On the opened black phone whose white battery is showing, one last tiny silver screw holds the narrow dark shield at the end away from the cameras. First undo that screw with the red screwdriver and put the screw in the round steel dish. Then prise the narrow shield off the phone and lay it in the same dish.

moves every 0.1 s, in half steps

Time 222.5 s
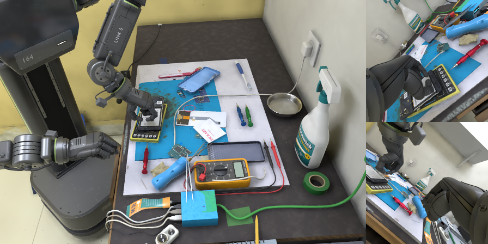C544 R448656383563577513575436515000t518537568i515540604m505536562r492534555l481533550e330643375 L463666422501600500400501505001t515471590i515451591m505464562r492467555l482468550e468570470

L498526502
L500518502
hold
hold
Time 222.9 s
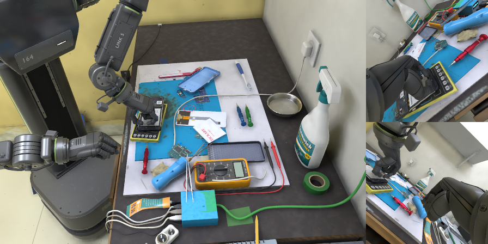C544 R448656383563577513575436515000t518537568i515540604m505536562r492534555l481533550e330643375 L463670422500600500400500505002t515471590i515450592m505463562r492466555l482467550e468573469

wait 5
L501500504
hold
hold
hold
L500506502
L503512504e510518500
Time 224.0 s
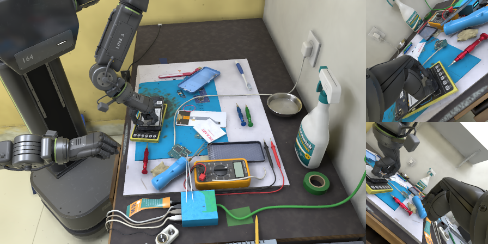C544 R448656383563577513575436515000t518537568i515540604m505536562r492534555l481533550e330643375 L463670423500600500400500505002t515471590i515450592m505463562r492466555l482467550e468573469

L503518504e514528501
L503518504e517532503
L500516502
L498512500
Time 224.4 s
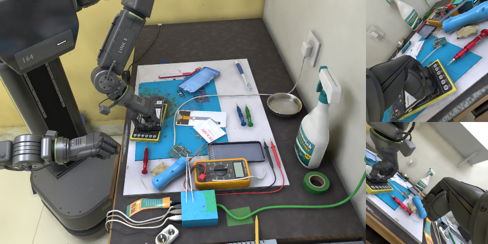C544 R449656383563577513575436515000t518537568i515540604m505536562r492534555l481533550e330643375 L464673423500600500400500505002t515471590i515450592m505463562r492466555l482467550e470577469

L498508502
L498506502
hold
hold
Li499500501
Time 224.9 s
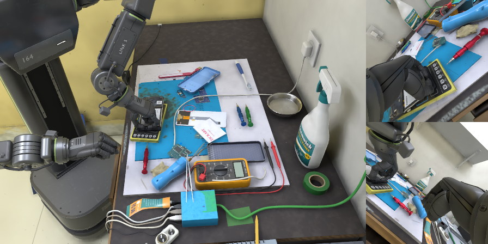C544 R448656383563577513575436516000t518537568i515540604m505536562r492534555l481533550e330643375 L464674423500600500400500505002t515471590i516450591m505463562r492466555l482467550e471578469

hold
hold
Lt500495500i500504501
L498502502
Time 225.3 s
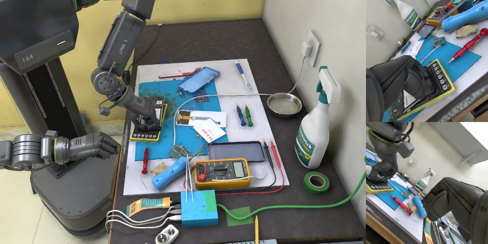C544 R448656383563577513575436515000t518537568i515540604m505536562r492534555l481533550e330643375 L464674423500600500400500505000t514469590i515451591m505464562r492466555l482467550e471578469

hold
L498500502t500497500i500504500
Lt500502500i500504500
Li500504500
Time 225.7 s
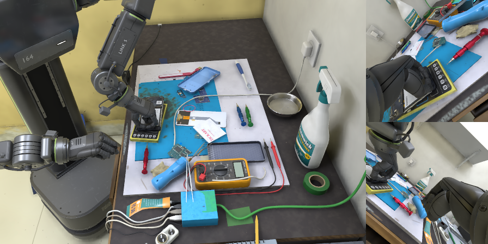C544 R448656383563577513575436515000t518537568i515540604m505536562r492534555l481533550e330643375 L464674423500600500400500505000t514467590i516455591m505464562r492466555l482467550e471578469

Lt500499499i500501499
Lt501495498i501502498m500500498r500500498l500500498
L498498502m500500497l501500498
L498494502r500500497
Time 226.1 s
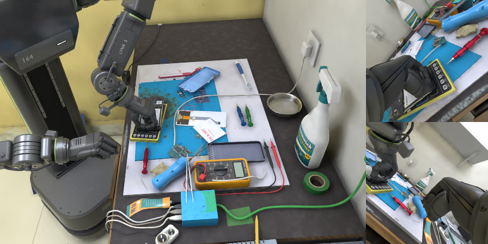C544 R448656383563577513575436515000t518537568i515540604m505536562r492534555l481533550e330643375 L464674423500600500400500505000t515466590i516456590m505464560r492466554l482467549e471578469

L500490502m500500497l501500498
L500486502m500500497r500500498
L500482502r500500498l500500498
L500478502m500500497r500500498l500500498
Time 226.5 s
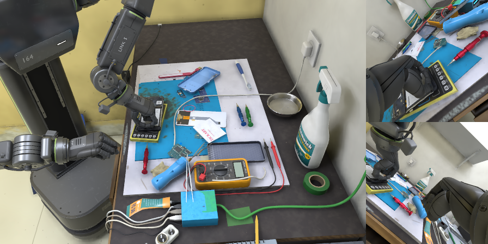C544 R448656383563577513575436515000t518537568i515540604m505536562r492534555l481533550e330643375 L464672423500600500400500505000t515466590i517456591m505464557r492466551l482467547e471577470

L500474502r500500498
L498474502r500499498l500499498
L498476502m500499499
L498478502m500499499
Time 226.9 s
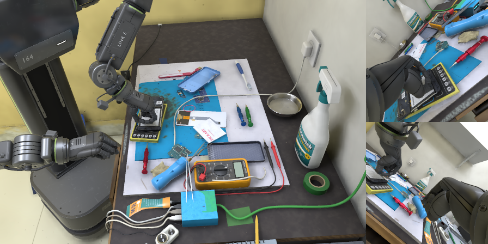C544 R448656383563577513575436515000t518537568i515540604m505536562r492534555l481533550e330643375 L464668423500600500400500505000t515466590i517456591m505463555r492466549l482466545e471575471

Lr500499499l500499499
hold
L500496502
hold
hold
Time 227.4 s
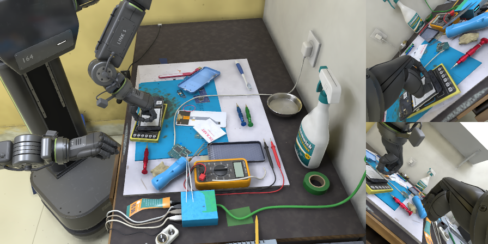C544 R448656383563577513575436515000t518537568i515540604m505536562r492534555l481533550e330643375 L464667423500600500400500505000t515466590i517456591m505462554r492465548l482465544e471573472

L521492506499502494500
L545484512498504488500
L581474520498506478500e509478529
L607466527497506470500e513472538
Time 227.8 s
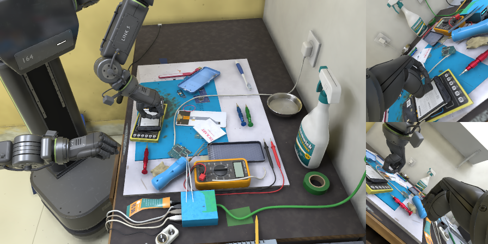C544 R448656383563577513575436515000t518537568i515540604m505536562r492534555l481533550e330643375 L472664424507600500401507507000t515466590i517456591m505462554r492465548l482465544e472572474

L624462532495508464500e514472544
L632460533495508462500e517478546
L636462534495508460500e521490549
R501496504 L638464534494508458500e535510559
